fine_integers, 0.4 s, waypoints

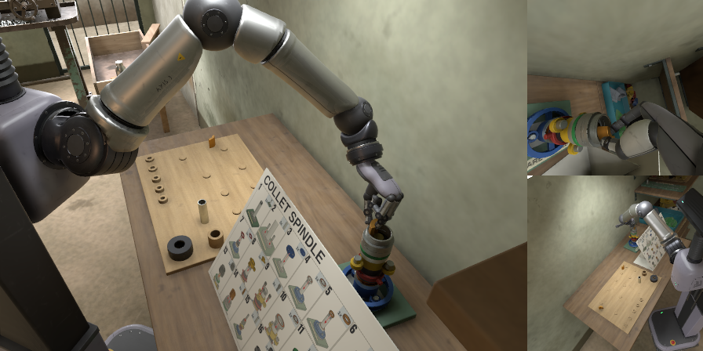R 219 -621 224, -33 8 -94, -39 -92 6, 0, tips 13 29 104, 14 46 106, 5 37 55, -8 35 48. Base. Camera -314 -621 730, 72 30 -62, 38 -93 -1
21904,-62122,22367,-30218,6264,5437,0,1299,2926,10427,1370,4556,10552,537,3746,5456,-841,3542,4781,0,0,0

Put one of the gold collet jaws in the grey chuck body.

21816,-62090,21710,-30223,6262,5414,14,1367,3720,10161,1553,3795,10279,536,3752,5453,-839,3545,4772,4,-3,0
